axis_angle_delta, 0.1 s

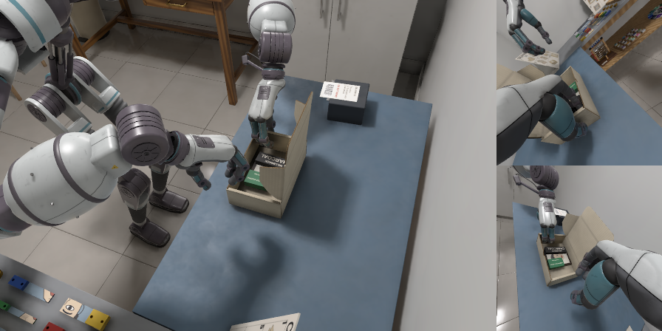R 650 -285 195, -1 0 -100, 69 72 0, 37, tips 21 29 153, 30 87 154, 6 87 154. L 653 -2 54, 17 -6 -98, -3 100 -7, 27, tips 22 -34 153, 30 -82 155, 6 -82 155. Base. Camera 973 -712 881, -31 55 -78, 91 40 -8

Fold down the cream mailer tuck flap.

right position: 3.0 0.0 1.2; rotation: -0.07 0.09 -0.99 9.6; gripper: 3.7; thumb: 0.0 0.0 0.0; index: 0.0 0.0 0.0; middle: 0.0 0.0 0.0
left position: 0.0 0.0 -0.1; rotation: -0.19 -0.81 0.55 0.1; gripper: 1.8; thumb: 0.0 -0.5 0.0; index: 0.0 0.5 0.0; middle: 0.0 0.6 0.0
base: 0.0 0.0 0.0
